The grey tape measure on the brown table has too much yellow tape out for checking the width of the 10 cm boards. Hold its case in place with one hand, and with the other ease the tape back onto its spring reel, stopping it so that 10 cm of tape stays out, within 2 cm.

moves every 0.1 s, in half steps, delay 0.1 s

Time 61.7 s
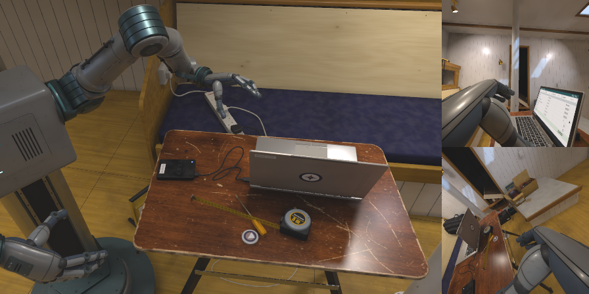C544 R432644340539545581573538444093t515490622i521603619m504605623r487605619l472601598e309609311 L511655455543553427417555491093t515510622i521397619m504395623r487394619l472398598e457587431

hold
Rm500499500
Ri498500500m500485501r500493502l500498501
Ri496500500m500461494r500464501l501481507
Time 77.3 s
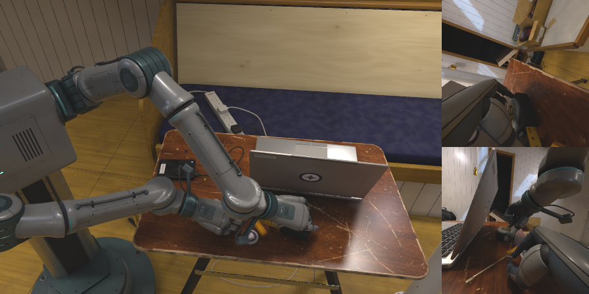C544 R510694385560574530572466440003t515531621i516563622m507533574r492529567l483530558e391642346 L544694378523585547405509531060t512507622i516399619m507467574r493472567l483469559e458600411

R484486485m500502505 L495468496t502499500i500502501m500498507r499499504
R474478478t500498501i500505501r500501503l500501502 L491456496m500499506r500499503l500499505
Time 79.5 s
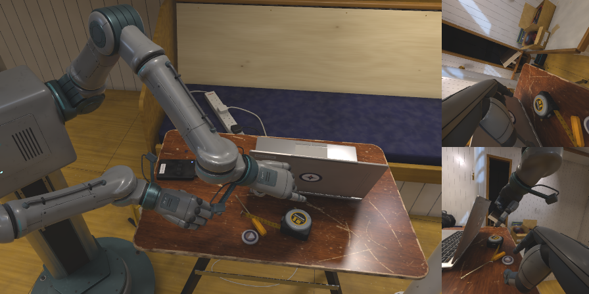C544 R491677379560574530572466440018t515522622i515573623m506537587r492531578l482532570e379626328 L531665378523585547405509531062t515508622i516398619m507464586r492469578l482468570e446581420

hold
hold
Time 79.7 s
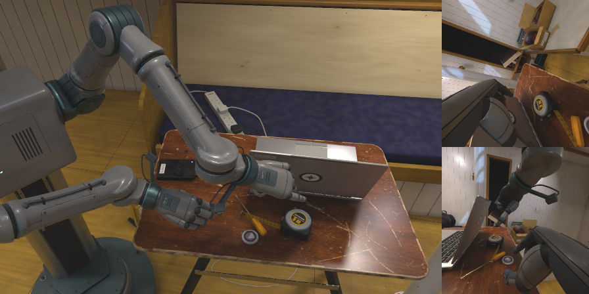C544 R491677379560574530572466440018t515522622i515573623m506537587r492531578l482532570e379626328 L531665378523585547405509531062t515508622i516398619m507464586r492469578l482468570e446581420

hold
hold
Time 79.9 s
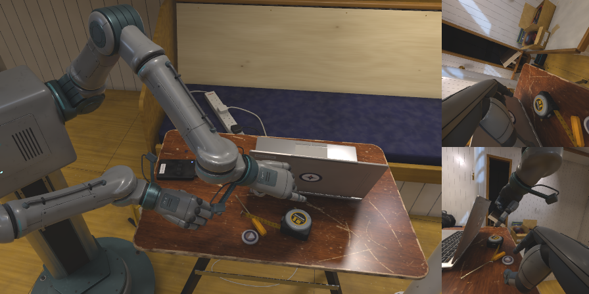C544 R491677379560574530572466440018t515522622i515573623m506537587r492531578l482532570e379626328 L531665378523585547405509531062t515508622i516398619m507464586r492469578l482468570e446581420

done
